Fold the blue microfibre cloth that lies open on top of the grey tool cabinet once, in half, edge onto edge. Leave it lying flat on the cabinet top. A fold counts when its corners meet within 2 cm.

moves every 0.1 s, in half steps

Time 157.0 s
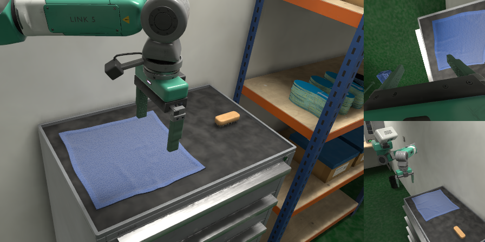C534 R498598383500600500444500583110e412553382

hold
B505500500
B518500500
B533500500
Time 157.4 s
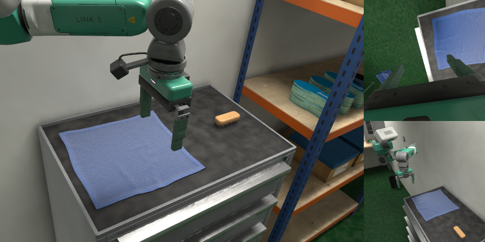C534 R501598386500600500444500583110e415553384

B543500500
B541500500
B530500500
B514500500
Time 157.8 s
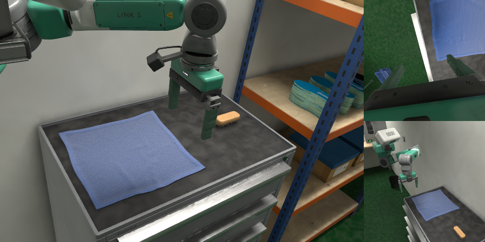C534 R514598394500600500444500583110e428553393

hold
hold
hold
hold
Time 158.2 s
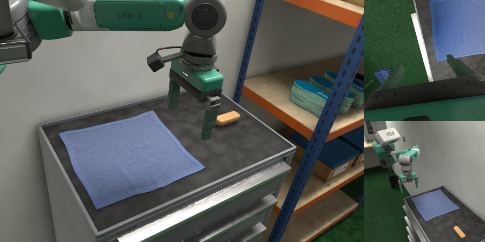C534 R514598395500600500444500583110e429553393

hold
R504516522500512500488
R512532548500528500468
R517552572500542500500
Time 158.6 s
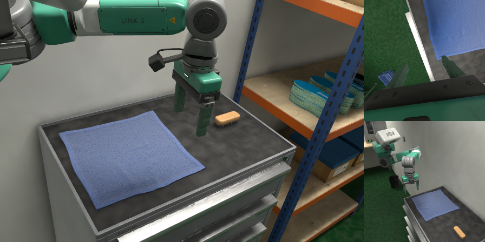C534 R516602400500600500455500589078e430556394

R520564584500550500473
R519576591500556500500e529552506
R521582590502558499480e529548501
R520586584502558499500e532548498
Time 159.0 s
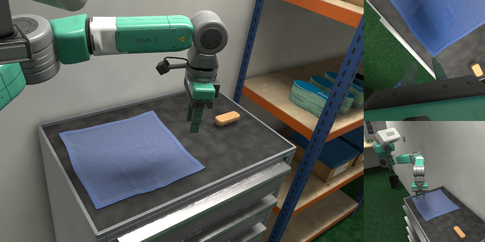C534 R520617418500600499491501600038e436566395

R517594576502558499500
R514600566502558499500
R512604557502556499500
R509604542502552499500
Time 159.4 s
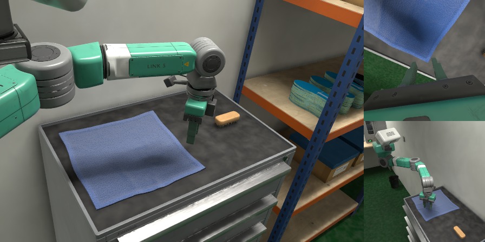C534 R522637430499600499529501596038e443578394

R507594528502546499500e518546491
R503578516502538499500
R503560507502530499500
R502536504
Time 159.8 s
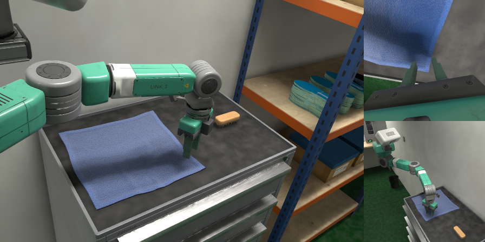C534 R523650433499600499550501587038e447586393

R501514502502506499500
hold
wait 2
R498504501
R498510501
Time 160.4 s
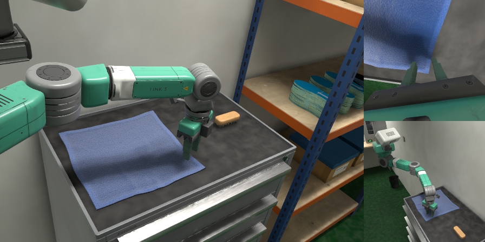C534 R523652433500600500552500585038e447587393

R498514501
R498512501
R498512501
R498512501
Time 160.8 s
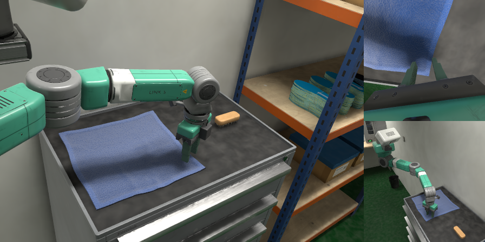C534 R523655433500600500552500585038e446589393

R498512501
R498512501
R500512500
R500512500
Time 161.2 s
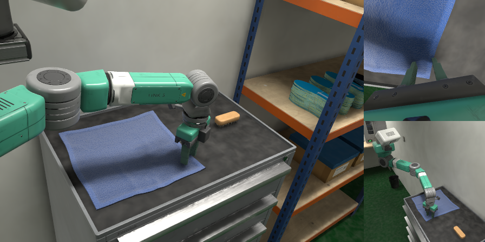C534 R522657433500600500552500585038e446590393

R500512500
R500514500
R500514500
R500498500
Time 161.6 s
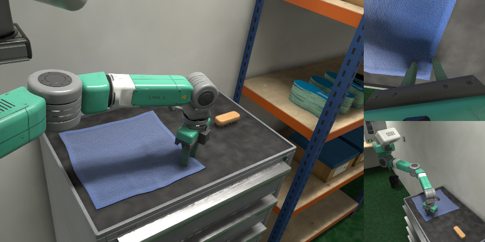C534 R523658433500600500552500585038e447591393

hold
hold
hold
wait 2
R497502499
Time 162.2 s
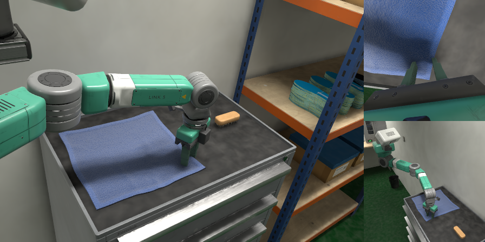C534 R523658433500600500552500585038e447591393

R497504499499500498490
R496504497
R497502493500500500490
R495502489500500500490
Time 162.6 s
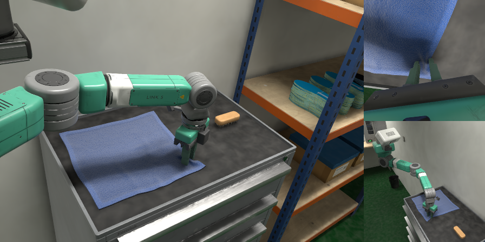C534 R522658433500600500552500585018e445591393

R495502489500500500490
R493502490500500500491
R493502490500500500493
R494502487498500501495
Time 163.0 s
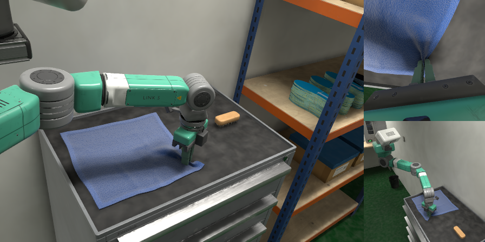C534 R521658431501600500552499585004e442591394

R495502489
R497502493
R496500497
R496492497
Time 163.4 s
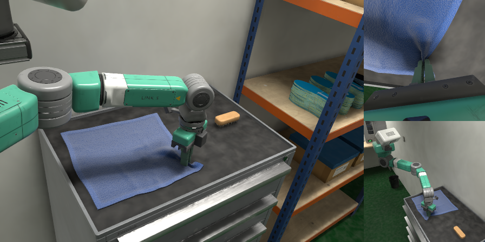C534 R520658430500600500552500585004e441591395

R496480497
R496464495
R493456495
R494468496
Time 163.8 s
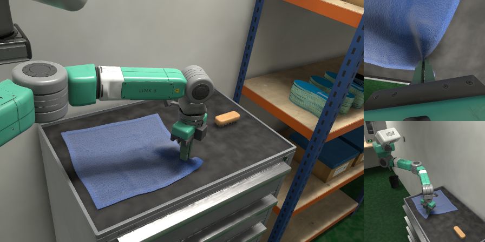C534 R519651429500600500552500585004e439588396

hold
hold
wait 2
R499496498500502500500
R493478495500508500500e487480504
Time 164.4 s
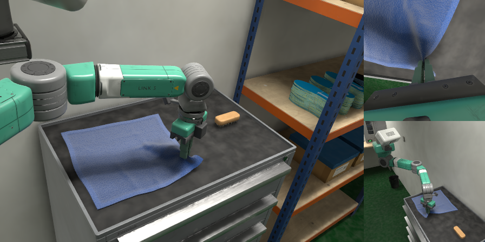C534 R519650428500600499553500585004e439587396

R483458488500516500500
R470444479500524500500
R459438471500526500500
R450442464500528500500
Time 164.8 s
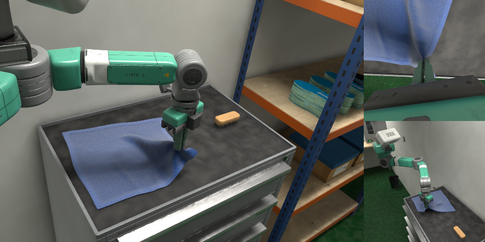C534 R512639424501600500565499576004e431581398

R443450459498530501500
R436462455499530503500e426474509
R433474452499530503500e423478506
R430486451498530501500e422488504
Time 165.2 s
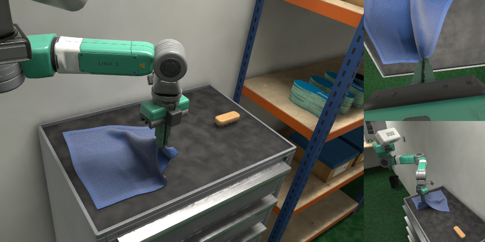C534 R500632415500600501579499561004e416576400

R428498450498530501500e423498501
R429510450498530501500e424508499
R431520449498530501500e429512496
R435532451498530501500e433520494
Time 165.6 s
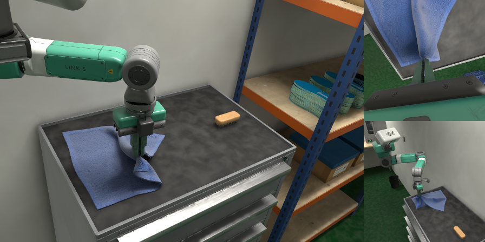C534 R486634405500600501590499544004e401577400

R439544456498528501500e441522493
R446554461500528500500
R451562468500528500500
R461564474500528500500
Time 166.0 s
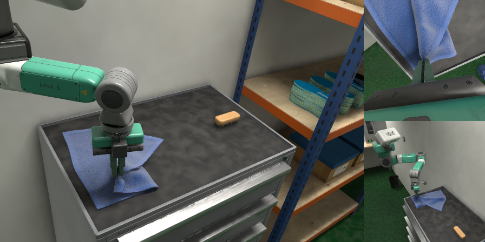C534 R476645398500600501597499526004e390582398

R473562482500524500500
R483552488501520502500
R490542494500516500500
R496524497e497504499
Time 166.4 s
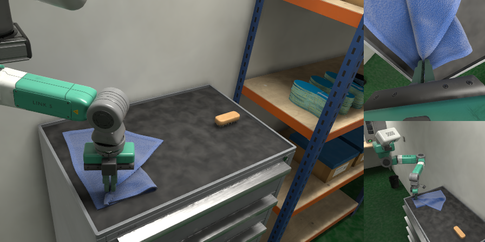C534 R472655396500600500599500513004e386588397

Re500498500
R500500500
hold
hold
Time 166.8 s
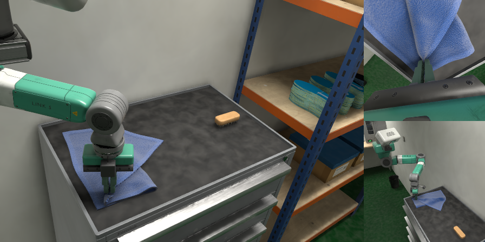C534 R472655396500600501599499513004e386588397

R495498498500500500513
R488496499500500500526
R484494499
R484492499
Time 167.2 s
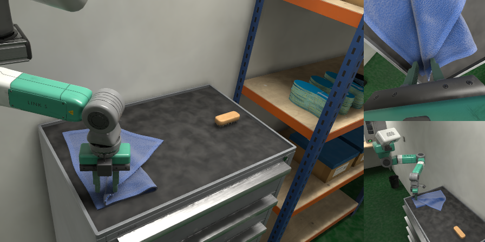C534 R470655396501600501599499513030e384588397

R490484498
R496474502
R505458511499498503500
R513448527499494503503
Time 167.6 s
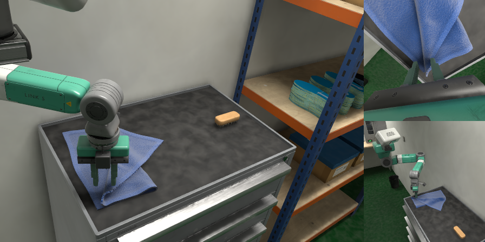C534 R470648397500600500599500514031e383585397

R527448556500490500500
R540456583500486500500e538476511
R548470601500486500500e553480513
R551482606500486500504e562488513
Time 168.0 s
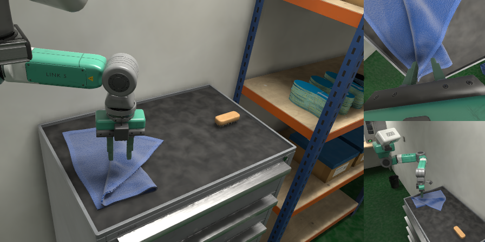C534 R478641413500600500597500522038e391581399

R549494607500486500500e572496512
R549502607502486499500
R551510606502486499500
R549514607503486501500
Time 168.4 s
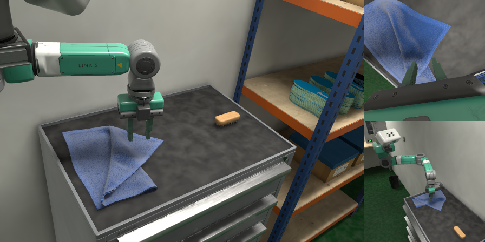C534 R487641434500600499595501531037e405581401

R546522600503486501500
R541528585502488499500e589512495
R528534564502490499500
R519534544503494501500
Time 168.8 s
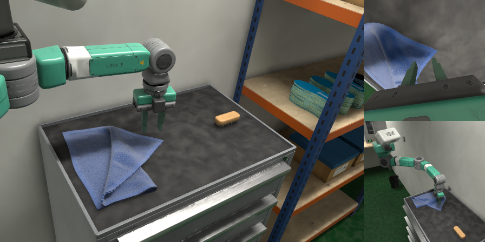C534 R494646450500600499592501539037e423584400

R509528523
hold
hold
hold
hold
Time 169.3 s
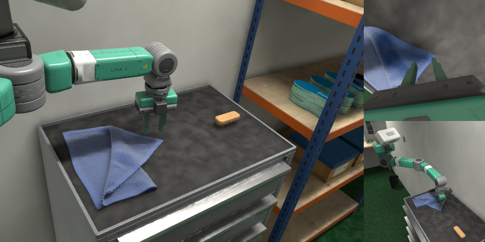C534 R495649451499600499592501539037e427586399

R514498493502494499500
R526498485501488497500
R524498486501490497500
R510500493
